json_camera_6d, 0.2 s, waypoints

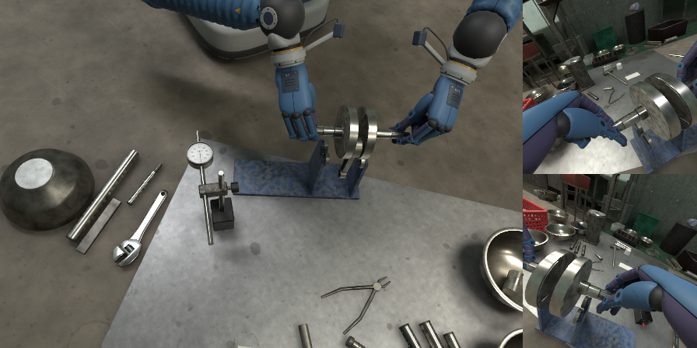R 110 -100 805, 33 49 81, -11 87 -48, 0, tips 16 40 145, 22 62 143, 6 49 142, -10 48 137. L 292 -85 813, -47 42 77, 1 -88 48, 2, tips 16 -27 146, 14 -50 144, 7 -40 69, -10 -36 58. Camera 865, 8 -49 -87
{"right": {"position": [0.110, -0.100, 0.805], "rotation": [0.936, -0.075, -0.344, -0.108, 0.869, -0.483], "gripper": 0.000, "thumb": [0.016, 0.040, 0.145], "index": [0.022, 0.062, 0.143], "middle": [0.006, 0.049, 0.142], "ring": [-0.010, 0.048, 0.137]}, "left": {"position": [0.292, -0.085, 0.813], "rotation": [-0.881, -0.233, -0.411, 0.006, -0.875, 0.484], "gripper": 0.002, "thumb": [0.016, -0.027, 0.146], "index": [0.014, -0.050, 0.144], "middle": [0.007, -0.040, 0.069], "ring": [-0.010, -0.036, 0.058]}}

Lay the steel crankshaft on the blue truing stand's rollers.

{"right": {"position": [0.109, -0.096, 0.815], "rotation": [0.932, -0.075, -0.354, -0.116, 0.865, -0.489], "gripper": 0.000, "thumb": [0.018, 0.063, 0.139], "index": [0.020, 0.038, 0.133], "middle": [0.006, 0.038, 0.136], "ring": [-0.010, 0.045, 0.136]}, "left": {"position": [0.290, -0.080, 0.821], "rotation": [-0.885, -0.239, -0.399, 0.015, -0.871, 0.491], "gripper": 0.000, "thumb": [0.017, -0.056, 0.142], "index": [0.022, -0.012, 0.120], "middle": [0.007, -0.038, 0.068], "ring": [-0.010, -0.036, 0.058]}}
